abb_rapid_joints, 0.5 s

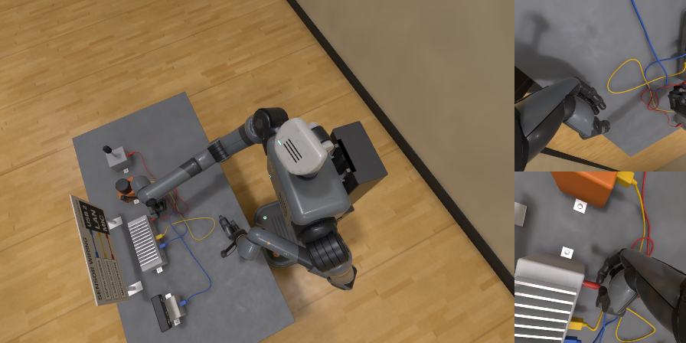R joints 36 19 -21 65 43 -88 122, 644 -160 43, 13 77 -63, -17 -61 -78, 0, tips 13 37 107, 25 54 110, 6 44 67, -13 40 59. L joints -20 23 -43 132 26 -60 145, 358 -41 103, 31 -94 -11, -2 -12 99, 22, tips 17 -28 123, 25 -66 125, 6 -66 125, -13 -41 66. Torso joints 710. Base. Camera 243 239 1287, -8 -35 -93, -95 30 -4
T_ROB_R: MoveAbsJ [35.9,19.2,-20.7,65.3,43.4,-88.3,122.0], vmax, fine, tool0;
T_ROB_R: g_MoveTo 0.0;
T_ROB_R: Set_thumb [13.1,36.6,107.4];
T_ROB_R: Set_index [24.5,53.7,109.9];
T_ROB_R: Set_middle [5.6,44.0,67.4];
T_ROB_R: Set_ring [-13.3,40.2,59.4];
T_ROB_L: MoveAbsJ [-19.6,22.5,-42.7,131.5,25.6,-60.5,145.1], vmax, fine, tool0;
T_ROB_L: g_MoveTo 21.8;
T_ROB_L: Set_thumb [17.0,-27.6,123.3];
T_ROB_L: Set_index [25.2,-66.0,124.5];
T_ROB_L: Set_middle [5.6,-65.8,124.7];
T_ROB_L: Set_ring [-13.1,-40.5,66.3];
Set_torso [709.7];
Set_base [0.0,0.0,0.0];

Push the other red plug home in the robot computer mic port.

T_ROB_R: MoveAbsJ [37.7,18.7,-21.0,61.9,43.6,-86.3,120.7], vmax, fine, tool0;
T_ROB_R: Set_thumb [20.2,54.1,98.4];
T_ROB_R: Set_index [23.5,34.6,97.2];
T_ROB_R: Set_middle [5.6,45.0,62.8];
T_ROB_R: Set_ring [-13.4,42.1,56.6];
T_ROB_L: MoveAbsJ [-19.4,22.6,-42.5,131.3,26.0,-60.4,145.0], vmax, fine, tool0;
T_ROB_L: g_MoveTo 22.0;
T_ROB_L: Set_thumb [16.8,-27.5,123.3];
T_ROB_L: Set_index [25.3,-66.1,124.6];
T_ROB_L: Set_middle [5.6,-66.2,124.8];
T_ROB_L: Set_ring [-13.5,-40.6,65.9];
Set_base [0.1,0.0,0.0];
